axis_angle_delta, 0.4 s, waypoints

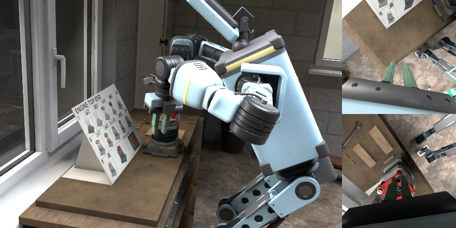R 378 -95 242, -1 -1 -100, -91 41 0, 12. L 349 390 271, 12 -14 -98, -77 -64 0, 22. Base. Camera 128 1473 665, 16 -94 -29, -98 -19 7

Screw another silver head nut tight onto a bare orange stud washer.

right position: 0.0 0.0 -0.8; rotation: 0.82 -0.04 -0.57 0.3; gripper: 0.0
left position: 0.1 0.0 0.0
base: 0.0 0.0 0.0
